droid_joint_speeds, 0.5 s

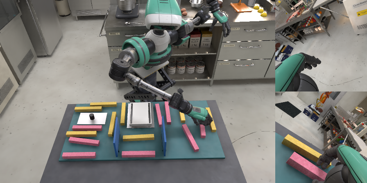R joints -45 124 46 89 137 -27 -38, 648 -242 37, 19 16 -97, 74 63 25, 31, tips 15 23 125, 24 69 126, 6 69 125, -10 40 66, -21 39 59. L joints 124 94 -54 133 -76 103 -139, 337 312 249, 0 0 -100, -100 0 0, 96, tips 15 12 123, 21 -106 124, 4 -106 125, -13 -107 122, -28 -104 102. Torso joints 160. Base. Camera 1005 -956 933, -58 47 -66, 66 75 -5

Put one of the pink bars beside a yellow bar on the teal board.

[-0.01, 0.00, 0.00, 0.00, 0.00, 0.01, -0.01, 0.95, 0.000, 0.010, -0.002, 0.000, -0.014, 0.000, 0.000, -0.019, 0.000, 0.000, 0.000, 0.000, 0.000, 0.000, 0.000, 0.00, 0.00, 0.00, 0.00, 0.00, 0.00, 0.00, 0.00, 0.000, 0.000, 0.000, 0.000, 0.000, 0.000, 0.000, 0.000, 0.000, 0.000, 0.000, 0.000, 0.000, 0.000, 0.000, 0.000, 0.000, 0.000, 0.000]
